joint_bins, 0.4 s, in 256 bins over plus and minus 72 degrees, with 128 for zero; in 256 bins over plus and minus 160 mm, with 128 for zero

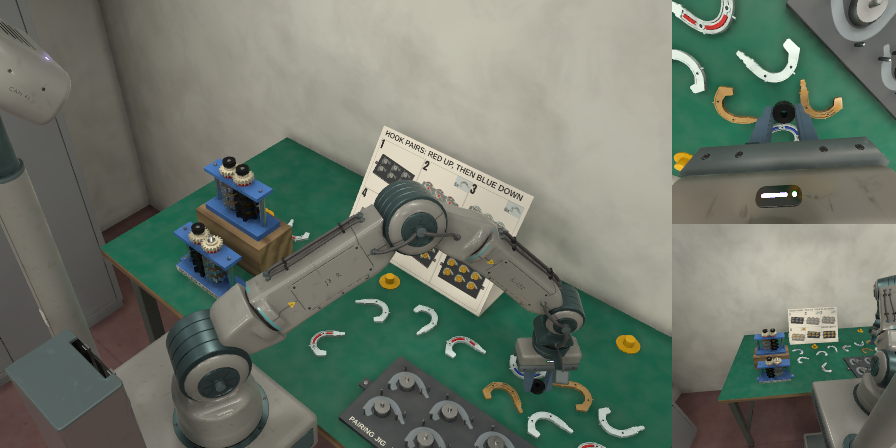R joints 24 58 -20 80 24 46 -95, 557 -356 875, 1 0 -100, -69 72 -1, 29. Torso joints 588. Base. Camera -274 -589 1971, 55 51 -66, 68 -74 -1

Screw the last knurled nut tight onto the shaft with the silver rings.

116 107 133 161 122 113 108 1 128 128 128 128
